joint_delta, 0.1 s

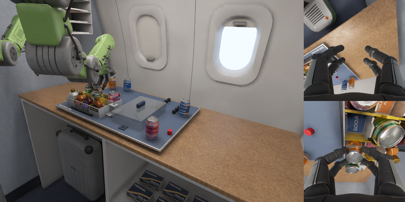R joints -31 11 44 54 147 130 -21, 490 120 112, -5 25 -97, -99 -15 1, 31, tips 19 -24 145, 18 23 146, -18 25 146, -18 -25 146. L joints 48 -31 86 62 126 153 -48, 363 444 172, 15 -9 -98, 50 86 0, 51, tips 18 33 147, 18 -33 147, -18 -32 147, -18 33 147. Torso joints 757. Base. Camera -151 -629 435, 79 48 -38, 54 -84 5

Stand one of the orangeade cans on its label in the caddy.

R500500497501502496503485t499513495i500478491m500478492r500525491 L500500500500500500500501t500500500i500500500m500500500r500500500 B500500500
